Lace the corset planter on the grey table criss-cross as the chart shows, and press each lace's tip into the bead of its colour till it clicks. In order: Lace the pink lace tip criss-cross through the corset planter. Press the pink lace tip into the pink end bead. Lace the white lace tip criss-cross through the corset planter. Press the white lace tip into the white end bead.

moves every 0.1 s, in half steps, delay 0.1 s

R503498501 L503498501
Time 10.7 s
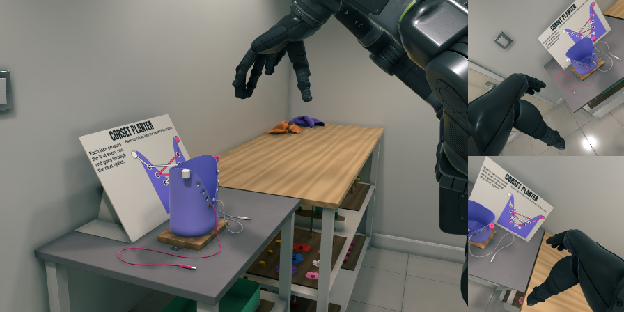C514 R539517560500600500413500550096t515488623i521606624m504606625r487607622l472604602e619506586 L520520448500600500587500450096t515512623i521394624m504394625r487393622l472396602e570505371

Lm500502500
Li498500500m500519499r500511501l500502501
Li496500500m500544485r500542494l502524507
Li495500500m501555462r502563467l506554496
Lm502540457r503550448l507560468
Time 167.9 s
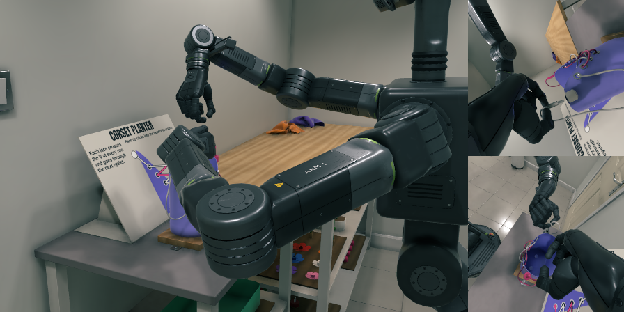C514 R484548535529596507458519411006t518532606i518563608m506543574r490541566l478539560e547529564 L472562505446523581417500444000t518464606i519447608m507455562r490458556l478459551e503556382

L501510504
L503504501
hold
hold
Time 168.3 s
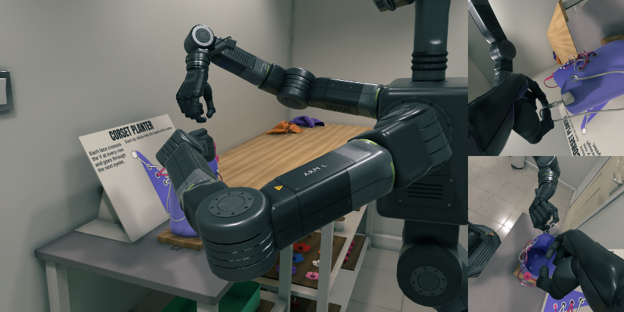C514 R484548535529596507458519411006t518532606i518563608m506543574r490541566l478539560e547529564 L472564506446524581417503444000t517464605i519447608m507455562r490458556l478459551e503558382

hold
Lt502492496i502509494m500500502r500500501l500500501
Lt503485492i503515490
Lt503481489i504518487
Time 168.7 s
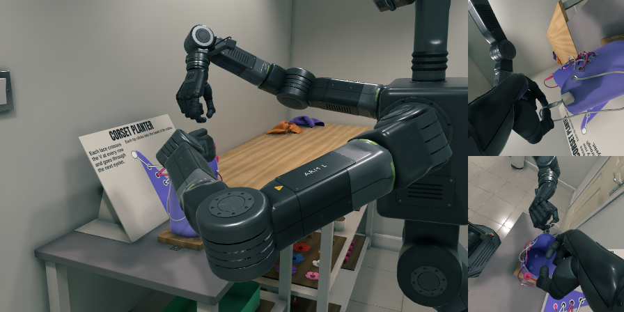C514 R484548535529596507458519411006t518532606i518563608m506543574r490541566l478539560e547529564 L472564506446524581417503444000t517464605i519447607m507455563r490458556l478459551e503558382

L503502501r500499500l501500500
L503504501t503481489i504518487m500500499r500499499l501500499
L502508499
L502512499
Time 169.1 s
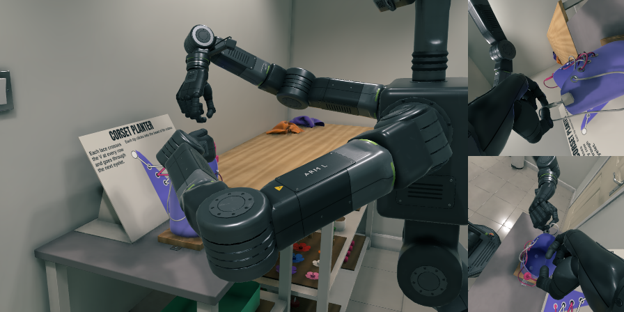C514 R484548535529596507458519411006t518532606i518563608m506543574r490541566l478539560e547529564 L472564506446524581417503444000t516462605i519448607m507455564r490457557l478459551e503558382

R503498501 L500516500
L500522500
L498522501
L499518498t505482490i504519485
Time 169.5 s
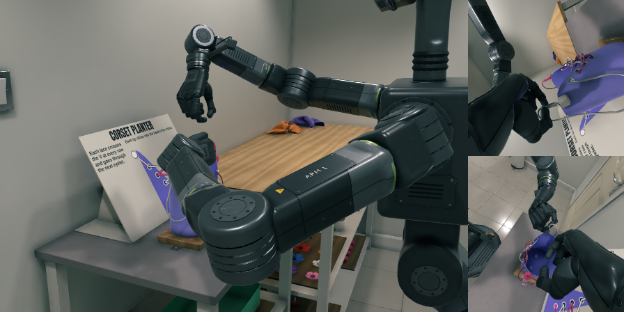C514 R484548535529596507458519411006t518532606i518563608m506543574r490541566l478539560e547529564 L473566506446524581417503444000t516462604i519447608m507455563r490457556l478459551e504559382

L499518498
L499518498
hold
hold
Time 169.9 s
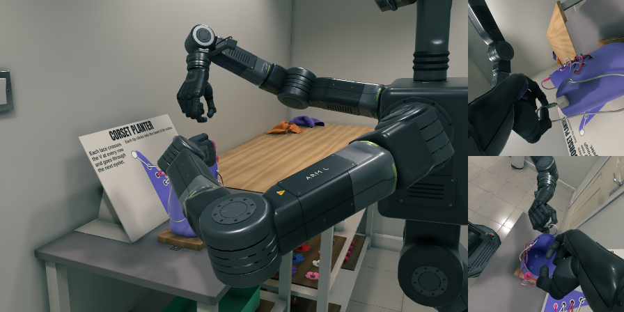C514 R484548535529596507458519411006t518532606i518563608m506543574r490541566l478539560e547529564 L473567506446524581417503444000t514461604i519447608m507455563r490457556l478459551e504560383

hold
hold
hold
L499516498
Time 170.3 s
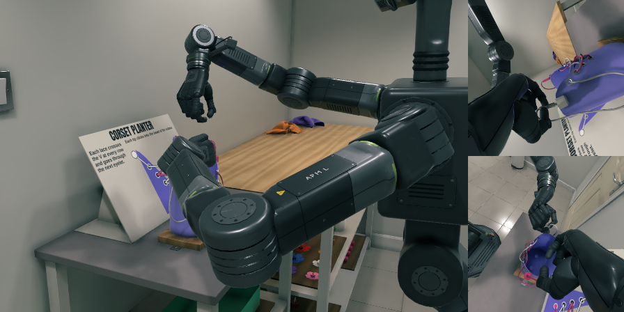C514 R484548535529596507458519411006t518532606i518563608m506543574r490541566l478539560e547529564 L473567506446524581417503444000t514461604i519447608m507455563r490457556l478459551e504560383

L499518498t508483491
L497520499
hold
L499516498
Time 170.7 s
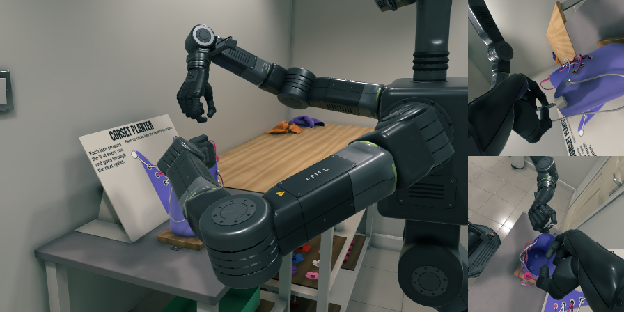C514 R484548535529596507458519411006t518532606i518563608m506543574r490541566l478539560e547529564 L473567506446524581417503444000t515462604i519447607m507455563r490457556l478459551e504561383

hold
L499516498499500498500
hold
hold
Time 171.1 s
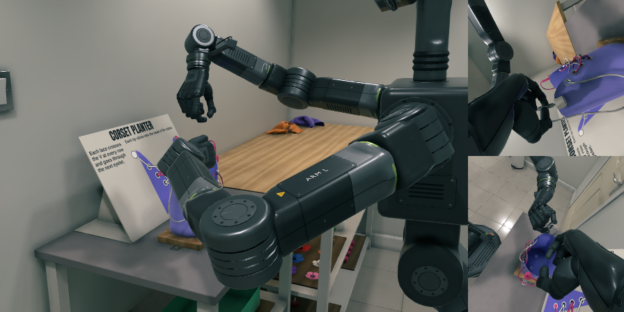C514 R484548535529596507458519411006t518532606i518563608m506543574r490541566l478539560e547529564 L473568506446524581417504444000t515462604i519447608m507455563r490457556l478459551e504561383

hold
L499518498
hold
L500520500
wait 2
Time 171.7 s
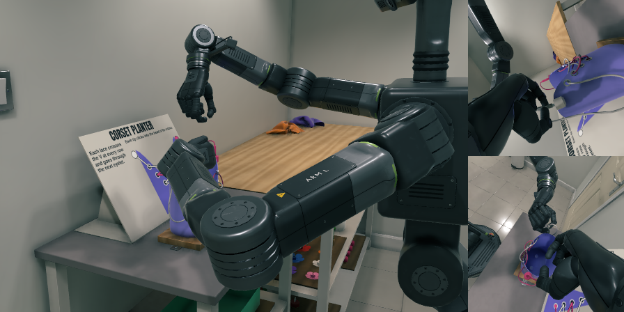C514 R484548535529596507458519411006t518532606i518563608m506543574r490541566l478539560e547529564 L473568506446524581417504444000t515462604i519447607m507455563r490457556l478459551e504561383

hold
L497514499499500496500
L497512499497500492500
L496510499495500485500
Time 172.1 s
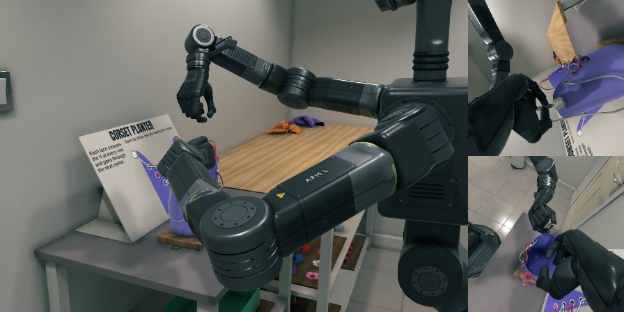C514 R484548535529596507458519411006t518532606i518563608m506543574r490541566l478539560e547529564 L472568506446524581417504444000t515462604i519447607m507455563r490457556l478459551e504561383

L496506499493500481500e493486505
L496506501496500482500
L496506501498500488500
L500508500498500494500
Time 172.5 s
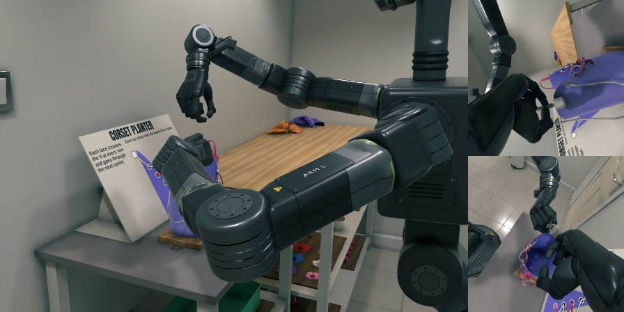C514 R484548535529596507458519411006t518532606i518563608m506543574r490541566l478539560e547529564 L472568506450533580418513444000t516462604i519448607m507455563r490457556l478459551e503559383

L502512499
L502516499
L502518499t507483491i505519484
hold
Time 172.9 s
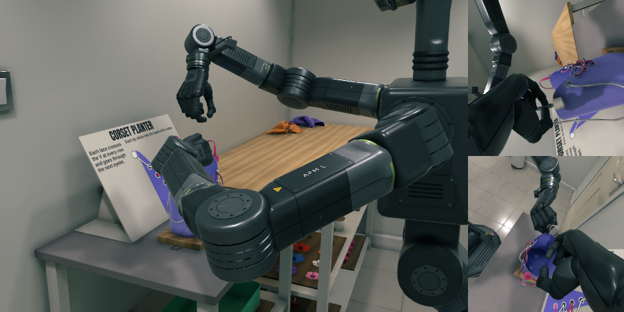C514 R484548535529596507458519411006t518532606i518563608m506543574r490541566l478539560e547529564 L472569506450534580419514444000t516462604i519448607m507455563r490457556l478459551e503559384

L500510500
hold
hold
hold
